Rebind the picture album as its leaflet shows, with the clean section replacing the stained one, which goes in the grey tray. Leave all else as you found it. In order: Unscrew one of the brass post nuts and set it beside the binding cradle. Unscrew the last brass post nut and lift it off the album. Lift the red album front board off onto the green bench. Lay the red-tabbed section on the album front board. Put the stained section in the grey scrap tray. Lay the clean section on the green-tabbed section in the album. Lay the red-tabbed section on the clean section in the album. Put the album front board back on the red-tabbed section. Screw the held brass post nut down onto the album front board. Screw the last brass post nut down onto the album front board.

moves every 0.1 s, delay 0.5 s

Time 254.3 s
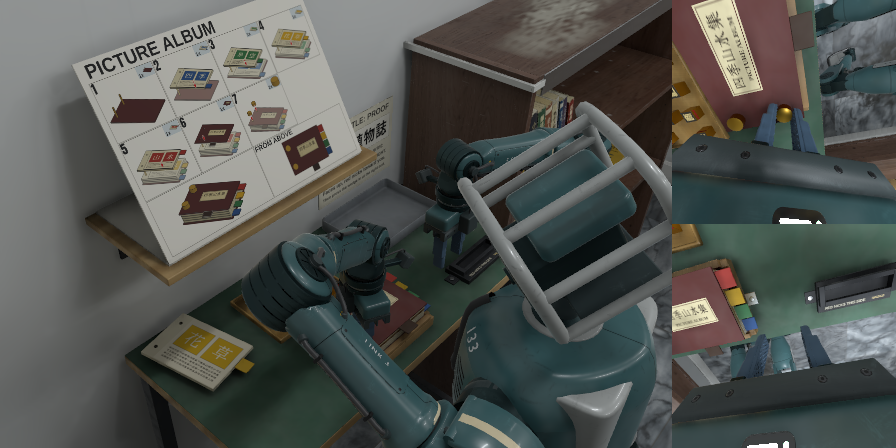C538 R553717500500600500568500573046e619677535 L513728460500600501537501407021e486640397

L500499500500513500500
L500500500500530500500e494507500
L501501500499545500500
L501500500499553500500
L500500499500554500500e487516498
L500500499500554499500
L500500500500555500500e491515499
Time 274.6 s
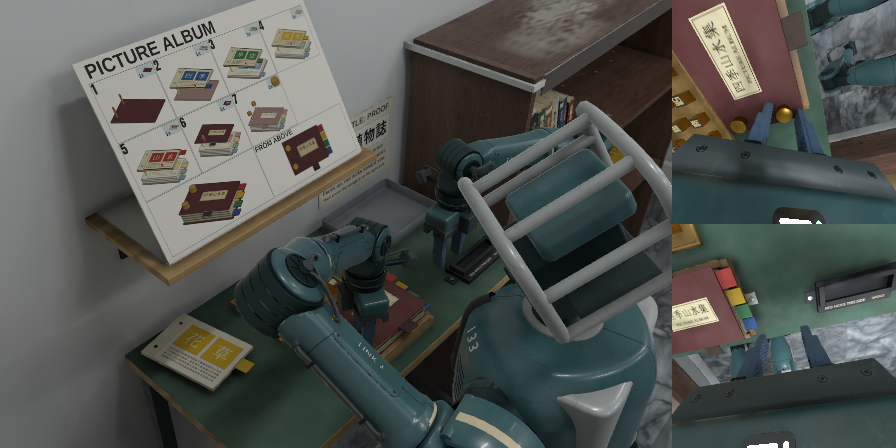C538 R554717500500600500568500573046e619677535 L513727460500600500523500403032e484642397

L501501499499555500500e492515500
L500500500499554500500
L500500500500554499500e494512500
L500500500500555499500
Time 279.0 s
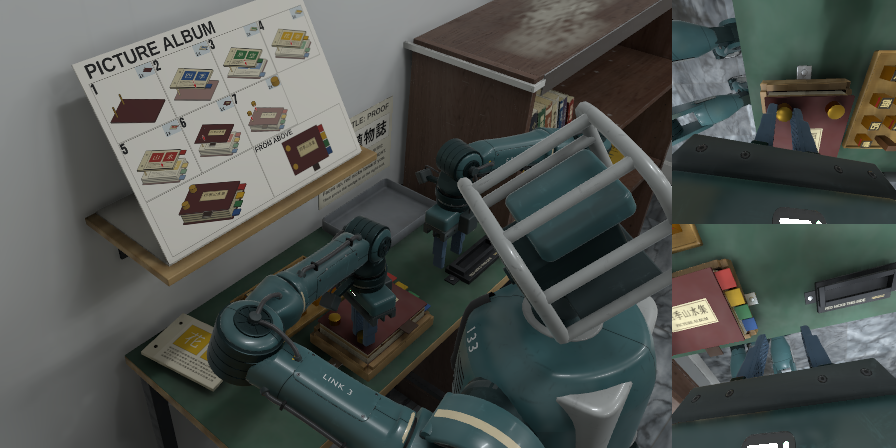C538 R554717500500600500568500573046e619677535 L513727460500600500436500577021e473664397

L501500498499445500500
L501500498499446500500
L500500499500445500500e508484500
L501500499500446500500
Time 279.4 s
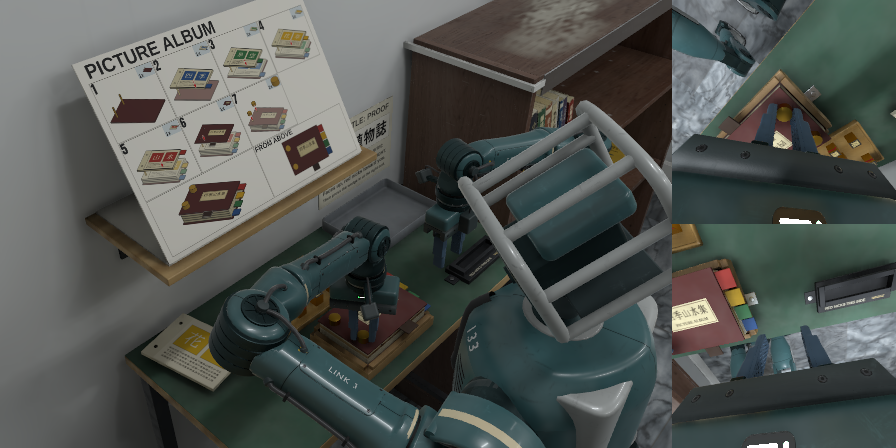C538 R554717500500600500568500573046e619676535 L513727460501600501400501507021e474659396

L501500499500446501500
L501500499500445500500e512484501
L500500500500445500500
L500500500500449500500
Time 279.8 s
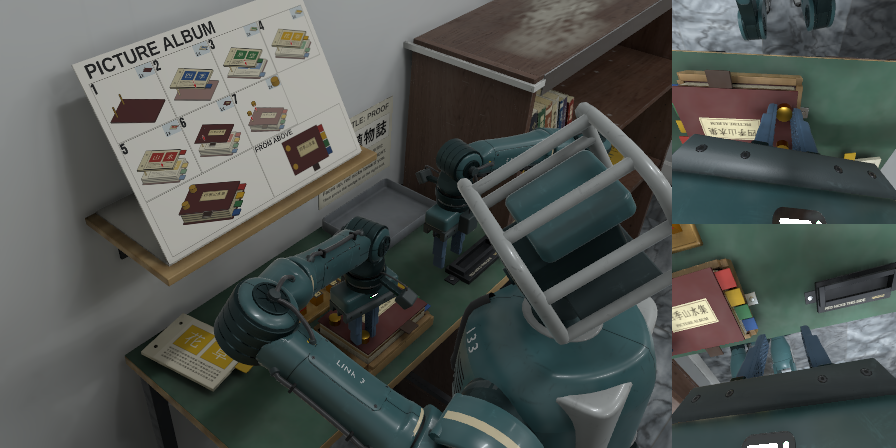C538 R553717500500600500568500573046e619677535 L513727460501600500427501432021e477653396

L500499500500468500500
L500500500500488500500
L500500500
hold
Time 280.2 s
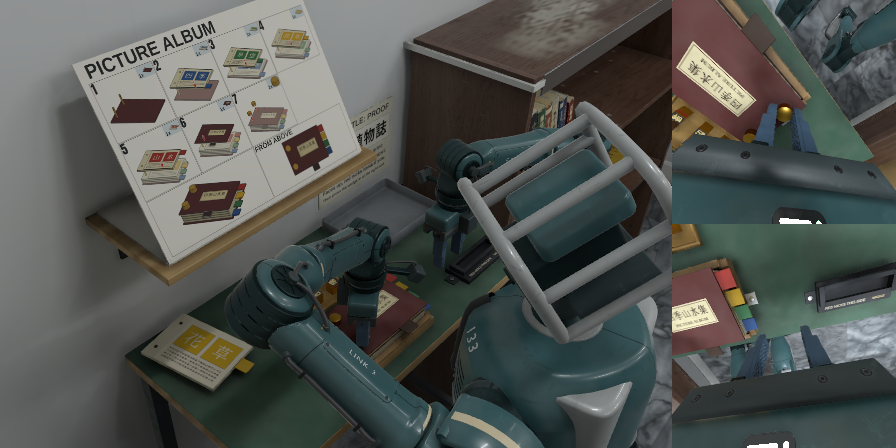C538 R553717500500600500568500573046e619677535 L513727459500600501499501400021e481646396

hold
L500499500
L500498500
hold
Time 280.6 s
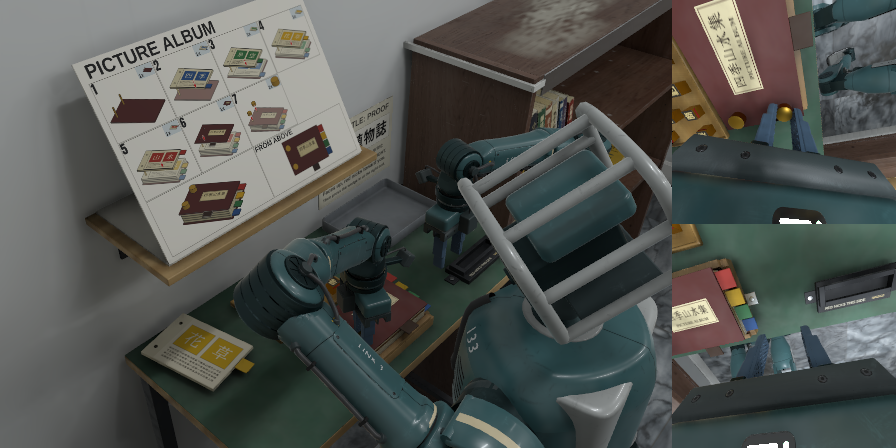C538 R554717500500600500568500573046e619677535 L513727459500600500538500407021e484643396

hold
hold
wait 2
L500493500e503494498
L500486500500502500500
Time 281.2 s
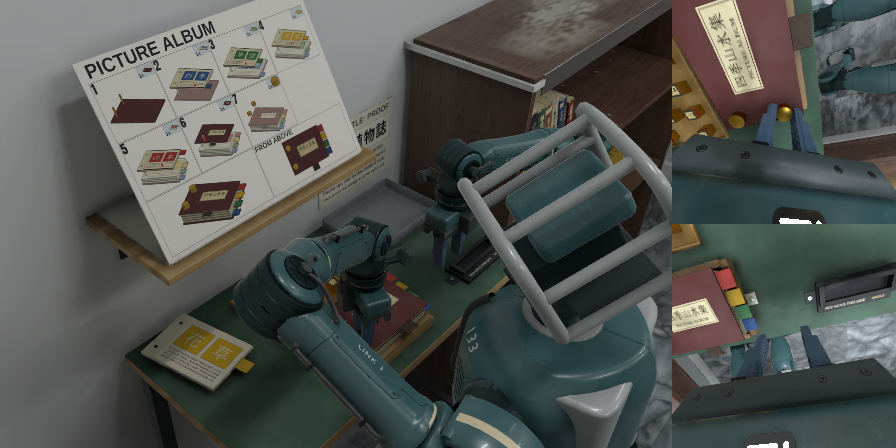C538 R554717500500600500568500573046e619677535 L513726459500600500537500407021e484642396

L500486498500510500500
L499490496500519500500
L498494493500533500500
L497498490500544500500e487511490
L497501488500551499500e486514490
L497502488500553500500e485515490
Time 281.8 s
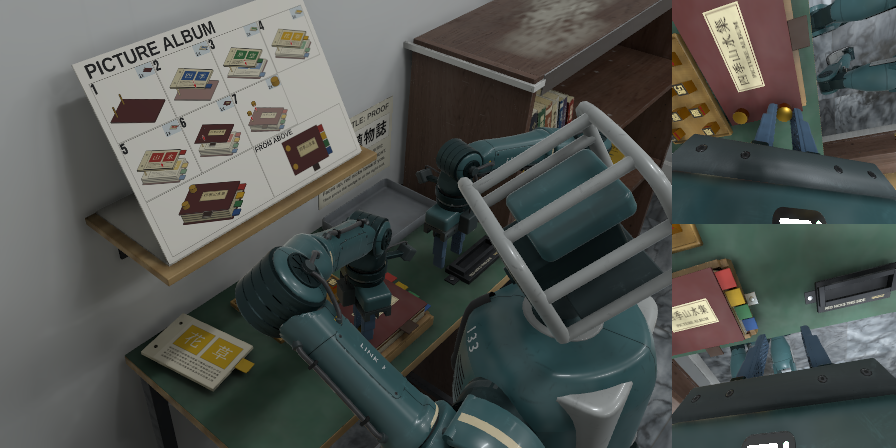C538 R554717500500600500568500573046e619677535 L513723459500600501535501406021e485641395

L496503488500553500500e486516491
L497503489500554500500e487516491
L497504489500555500500e488517492
L497505489500554500500e489516492
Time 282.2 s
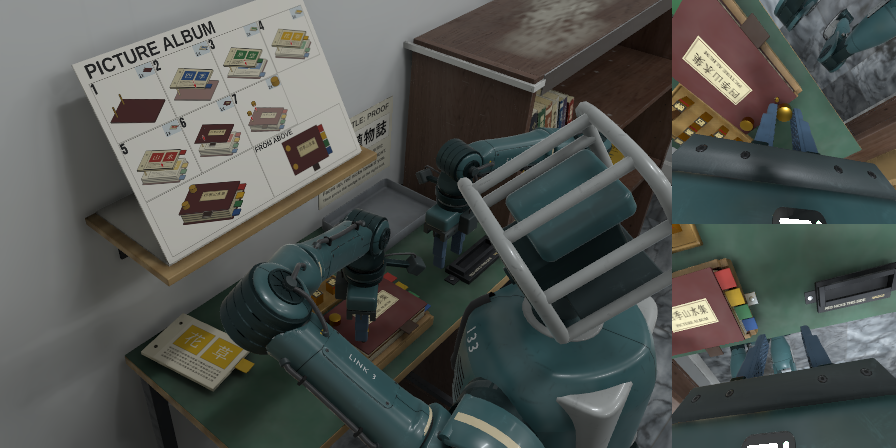C538 R554717500500600500568500573046e619677535 L512721456500600501481501402021e481644392

L498507489499554500500e490516493
L498507491500554500500e492515494
L498509491500554500500e492516494
L498511491500554500500e492516494
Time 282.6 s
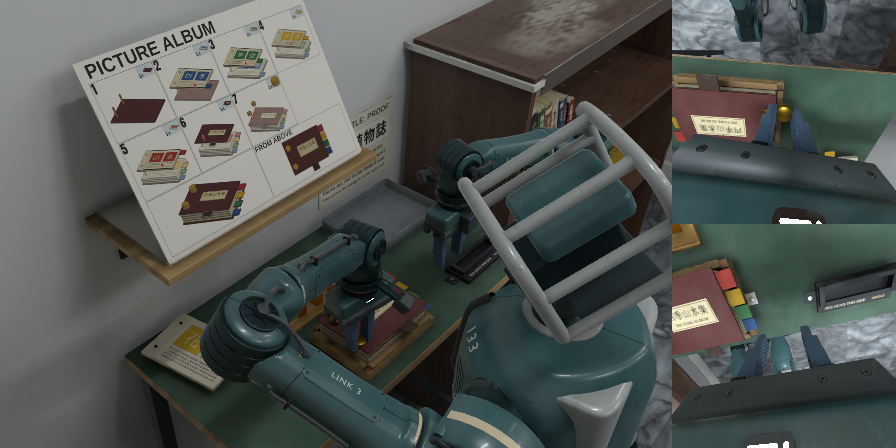C538 R553717500500600500568500573046e619677535 L511722451501600501417501445021e474650387

L498512492500555500500e493516495
L498513493500553500500e494516496
L499517493500545500500e495516498
L499522495500535500500e495516499
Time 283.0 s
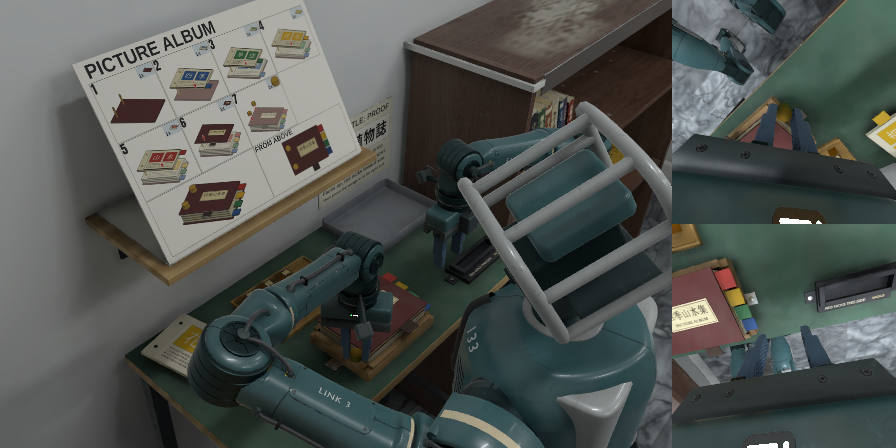C538 R554717500500600500568500573046e619677535 L509725447501600500403501523021e470657384

L500526497500520500500e497514502
L500526499e498515504
L500516500500501500500e499509503
hold
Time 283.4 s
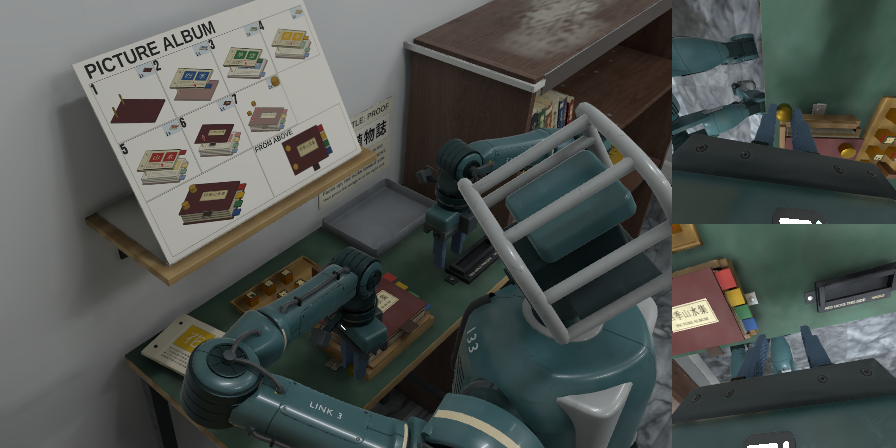C538 R554717500500600500568500573046e619677535 L508731443500600500448500585021e467665382

L500500500
hold
hold
L500501500
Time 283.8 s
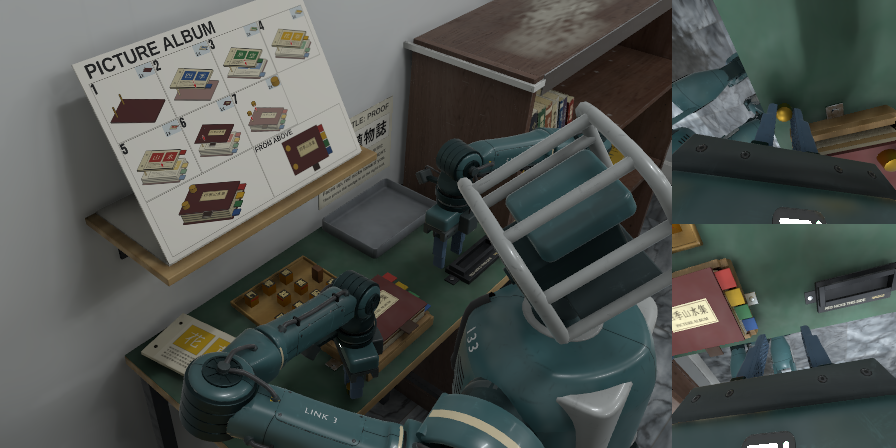C538 R554717500500600500568500573046e619677535 L508741442500600499470501596021e465671382

L500502500
L500503500
L500503500
L500503500
L500500500
hold
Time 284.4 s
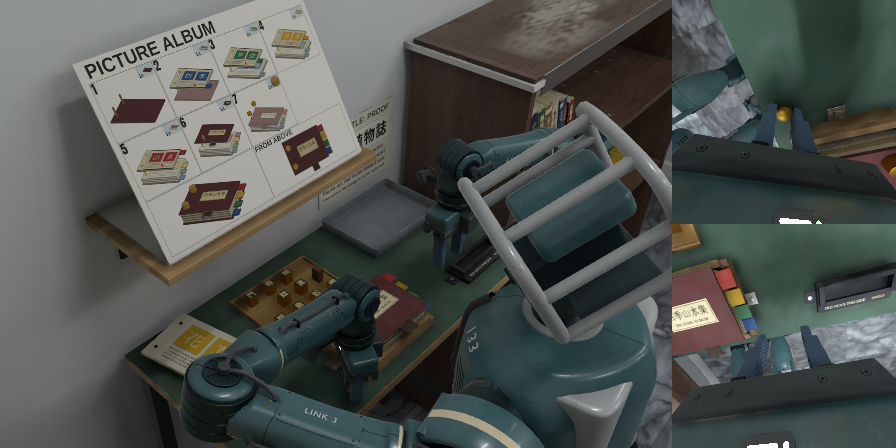C538 R554717500500600500568500573046e619677535 L508742442500600500470500596021e465672382

hold
hold
hold
hold
L500500500500500500517
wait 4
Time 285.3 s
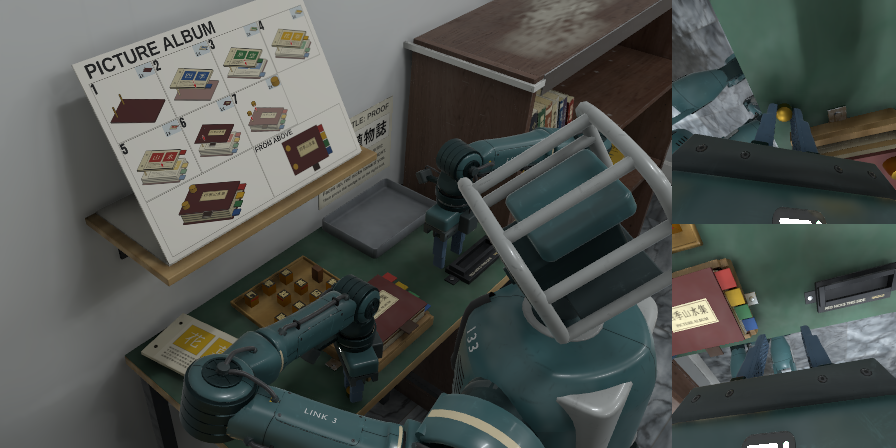C538 R554717500500600500568500573046e619677535 L508742442500600500470500596021e465672383

L501492500500501500500
L500480500
L496474502501508500500
L492474505501519500500
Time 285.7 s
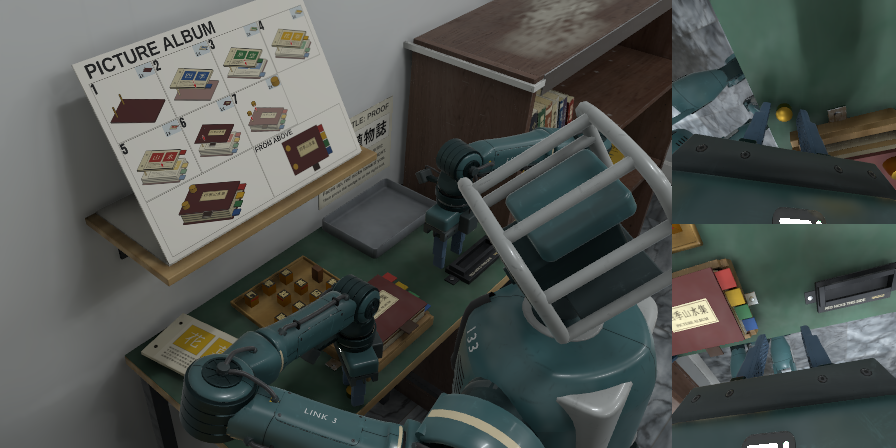C538 R554717500500600500568500573046e619677535 L508742442500600500470500596038e465672383

L487474511501533499500
L485474516501545499500e501496501
L486477520501552499500e502498507
L489479524501556500500e504500515
